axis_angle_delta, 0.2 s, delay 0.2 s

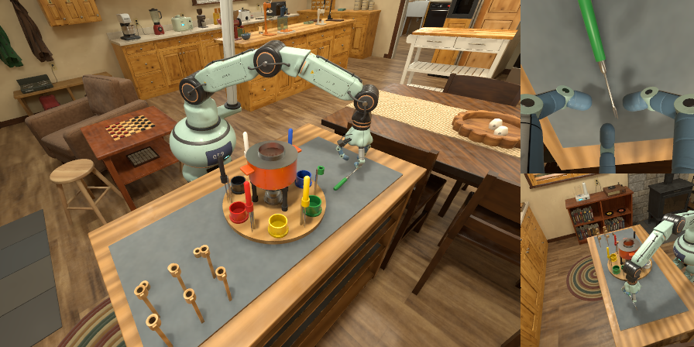R 600 284 79, 0 1 -100, -76 64 0, 38, tips 0 -27 133, 23 14 132, -23 14 133. Base. Camera 973 -476 639, -62 49 -61, 65 75 -6

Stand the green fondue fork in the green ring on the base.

position: -0.7 -4.7 -0.5; rotation: -0.01 0.03 1.00 17.0; gripper: 3.8; thumb: 0.0 0.0 0.0; index: 0.0 0.0 0.0; middle: 0.0 0.0 0.0
base: 0.0 0.0 0.0
